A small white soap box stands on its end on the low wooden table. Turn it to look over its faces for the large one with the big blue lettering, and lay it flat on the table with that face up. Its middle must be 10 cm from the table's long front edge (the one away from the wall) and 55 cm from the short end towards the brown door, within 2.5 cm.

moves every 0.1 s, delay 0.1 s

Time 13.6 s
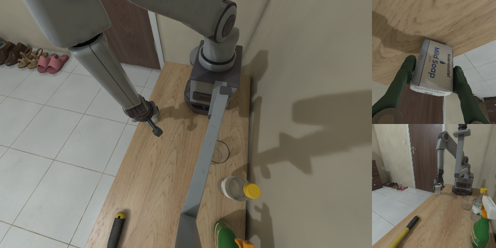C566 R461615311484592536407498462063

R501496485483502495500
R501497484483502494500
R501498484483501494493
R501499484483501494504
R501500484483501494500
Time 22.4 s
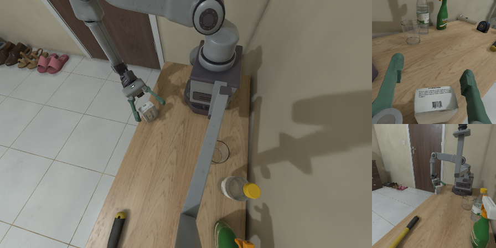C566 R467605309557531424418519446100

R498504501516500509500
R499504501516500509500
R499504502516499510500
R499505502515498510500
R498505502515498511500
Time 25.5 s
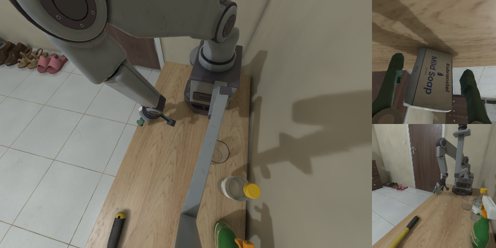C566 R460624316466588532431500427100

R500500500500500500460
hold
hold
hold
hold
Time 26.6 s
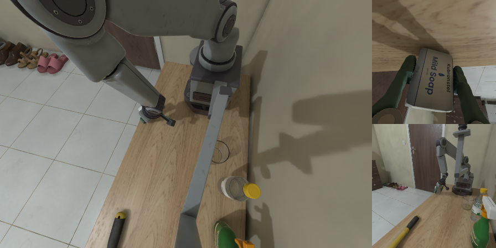C566 R460623316466589531431500428062

R502491482487506490500
R502494481487505488500
R502496481487505488500
R502497480486504487500
R502497480487503487500
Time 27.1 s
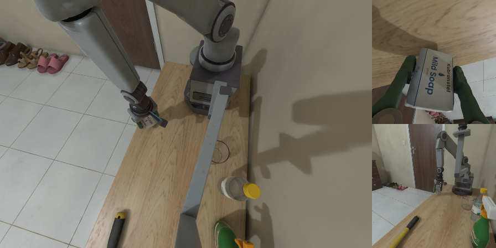C566 R461617306489599510423498437062

R502498480487503487500
R502499480487502487500
R502499481487501487500
R502499481486501487500
R502499481486500487500
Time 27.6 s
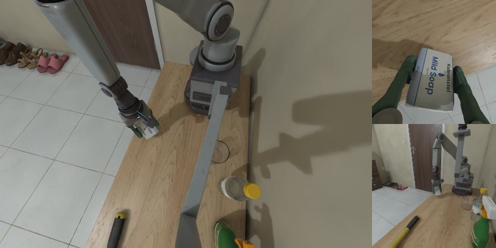C566 R463617295513598486420502440062

R503500481487500487500
R503500481487499487500
R502500481486499487500
R502501482486498488500
R502502482485498488500
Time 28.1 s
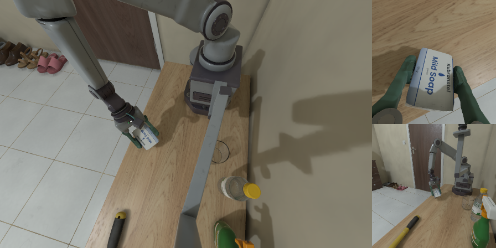C566 R464617284537585462422506438062

R503502482485497488500
R502502482485497489500
R502503483485496490500
R502505484486496491500
R502508485487496492500
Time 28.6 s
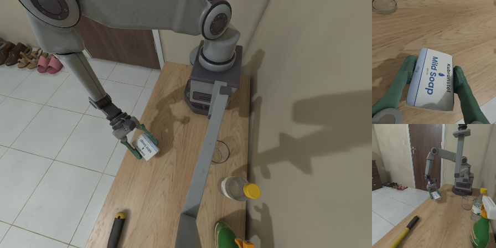C566 R465618274556562444427504432062

R502509488489496494500
R501506493493498497500
hold
hold
hold
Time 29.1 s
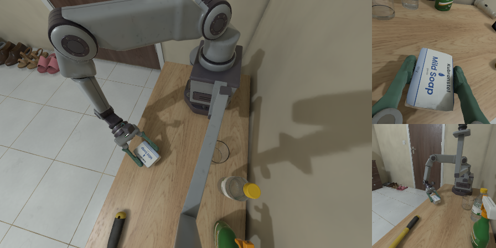C566 R466621269564546439431499427062

R500507500
R500514500
R500514500
R500510501500500500538
R500505500
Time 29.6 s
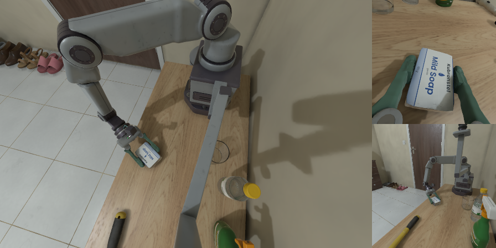C566 R466626269564546439431499427063

R500503500
hold
hold
hold
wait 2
R497489503
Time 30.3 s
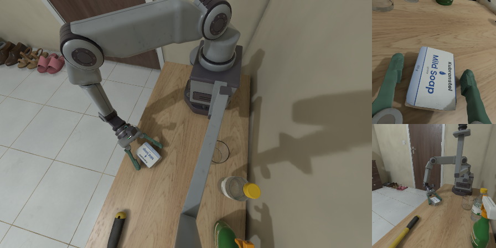C566 R465627269564546439431499427100

R494476506
R492469507
R491467508
R491468508
R492470507
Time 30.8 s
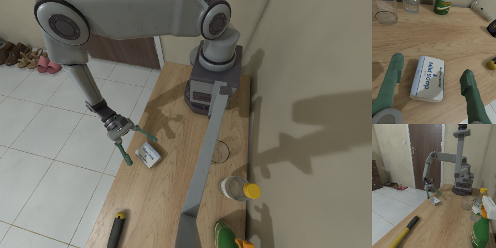C566 R462613273564547439431499428100

R494474506
R495479505
R497488503
hold
hold
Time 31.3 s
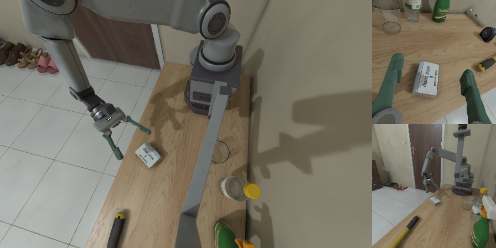C566 R459602275564547439431499427100

hold
hold
hold
hold
hold
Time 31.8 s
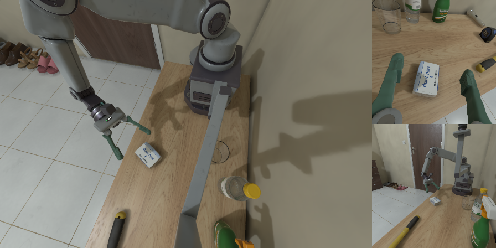C566 R459602275564546439431499427100

hold
hold
hold
hold
hold
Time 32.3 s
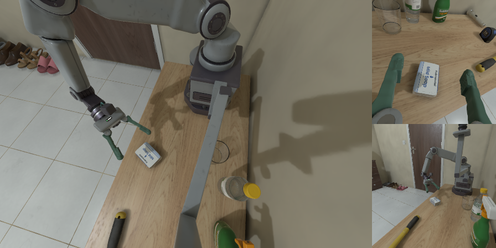C566 R459602275564546439431499427100

done
